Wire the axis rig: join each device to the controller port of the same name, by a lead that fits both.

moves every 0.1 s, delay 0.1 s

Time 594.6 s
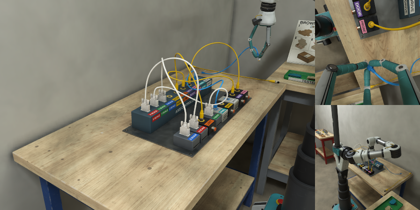C524 R621577571502599515483486598007t500494700i510505702m489506701e679502625

R502499504 B498506500
R502499505501500500500 B498507500
R502499508 B497508500
R504499510 B497509500
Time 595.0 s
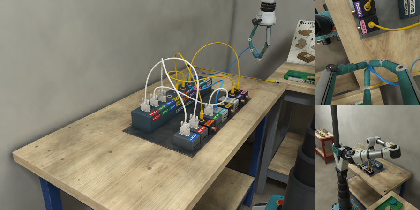C524 R621577571502599515483486598007t500494700i510505702m489506701e679502624

R505499512 B496511500
R505499514 B496512500
R505498515 B495513500
R505498516 B495514499
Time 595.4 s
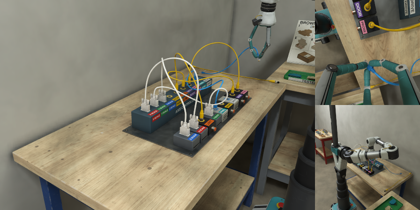C524 R621577570502599515483486598007t500494700i510505702m489506701e683504620

R506499518 B495515499
R506499518 B495515500
R506499519 B495516500
R507499520 B495516500
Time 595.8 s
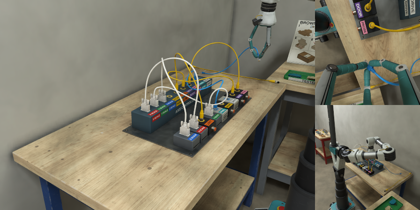C524 R621577570502599515484486598007t500494700i510505702m489506701e688506614

R507499520 B495517500
R507499520 B494516500
R507499520 B494516500
R507498520 B494516500
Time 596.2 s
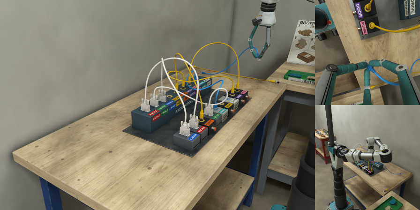C524 R621577570502599515484486598007t500494700i510505702m489506701e692509607

R507499520e524505496 B495516500
R506499519 B495515499
R506498517 B496514499
R506498517 B496513500
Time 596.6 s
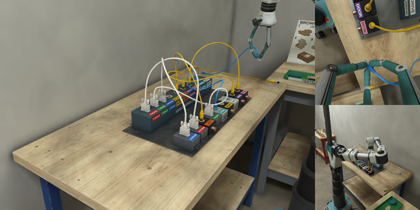C524 R621577570503599515484486598007t500494700i510505702m489506701e697510599

R506499516 B496512500
R505499514 B496511500
R505499512 B496510500
R503498510 B497508500
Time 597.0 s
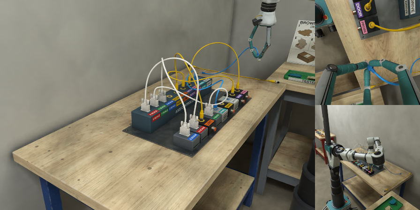C524 R621577570502599515484486598007t500494700i510505702m489506701e700512593

R503499509 B498507500
R502499507 B498506500
R502499505 B499504500
R501498502 B499502500
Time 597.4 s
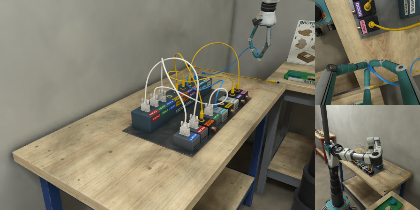C524 R621577571503599515484486598007t500494700i510505702m489506701e702513590

hold
hold
R501499499
hold
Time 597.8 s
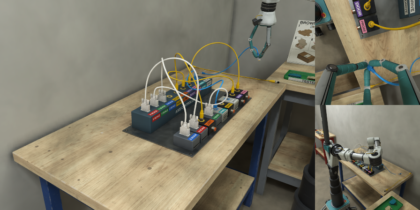C524 R621577571502599515484485598007t500494700i510505702m489506701e702513589

hold
hold
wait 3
R495500493503503500500
R488501486506506500500
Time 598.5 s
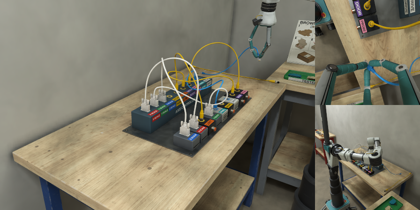C524 R621577571502599515484485598007t500494700i510505702m489506701e703513589

R475504475511512500500
R464506466515517500500
R456508458519522499500e396472503
R451509454520524498500e378465489
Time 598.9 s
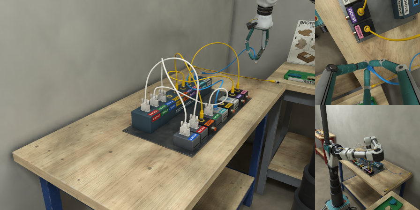C524 R614578565505596526496474597007t500494700i510505702m489506701e689509591

R449509452521525497500e371456472
R448509453521525495500e371450452
R448510454521525493500e376458438
R449511456521525492500e385471428
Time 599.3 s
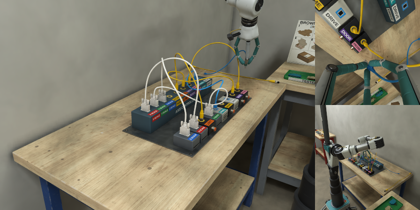C524 R599581552519588543519454587007t500494700i510505702m489506701e649496585

R450513458519524491500e398488425
R454517462517522492500e414505430
R463526469512517493500
R474536477508511496500
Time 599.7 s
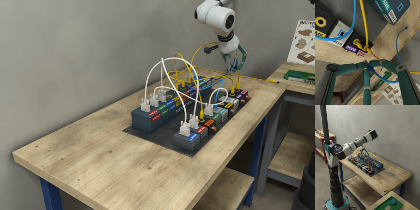C524 R585585540540575552533435568007t500494700i510505702m489506701e614490562

R484544485504506498500
R490548490
R494545493
R496539495
